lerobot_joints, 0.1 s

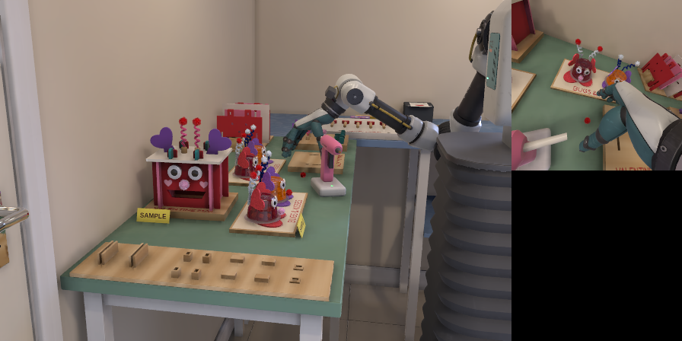R joints 9 27 117 25 -82 33, 484 -311 66, 7 25 -97, 96 -27 0, 96, tips 15 -12 123, 21 104 125, 4 106 126, -13 104 122, -28 101 104. Torso joints 360. Base. Camera 334 1191 434, 18 -95 -27, -98 -19 0
{"j1.pos": 9.1, "j2.pos": 27.0, "j3.pos": 116.7, "j4.pos": 24.8, "j5.pos": -82.1, "j6.pos": 33.0, "grip.pos": 100, "thumb_x.pos": 14.9, "thumb_y.pos": -12.0, "thumb_z.pos": 122.9, "index_x.pos": 20.9, "index_y.pos": 104.0, "index_z.pos": 124.8, "middle_x.pos": 3.9, "middle_y.pos": 106.0, "middle_z.pos": 125.5, "ring_x.pos": -12.6, "ring_y.pos": 103.9, "ring_z.pos": 122.1, "little_x.pos": -27.6, "little_y.pos": 100.9, "little_z.pos": 103.9, "t1.pos": 360.0, "forward.pos": 0.0, "left.pos": 0.0, "turn_left.pos": 0.0}

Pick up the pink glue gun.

{"j1.pos": 9.1, "j2.pos": 27.0, "j3.pos": 116.7, "j4.pos": 24.8, "j5.pos": -82.1, "j6.pos": 33.0, "grip.pos": 100, "thumb_x.pos": 14.8, "thumb_y.pos": -11.8, "thumb_z.pos": 123.3, "index_x.pos": 20.8, "index_y.pos": 105.6, "index_z.pos": 124.1, "middle_x.pos": 3.8, "middle_y.pos": 106.7, "middle_z.pos": 125.4, "ring_x.pos": -12.7, "ring_y.pos": 106.4, "ring_z.pos": 121.4, "little_x.pos": -27.8, "little_y.pos": 104.9, "little_z.pos": 102.5, "t1.pos": 360.0, "forward.pos": 0.0, "left.pos": 0.2, "turn_left.pos": 0.0}
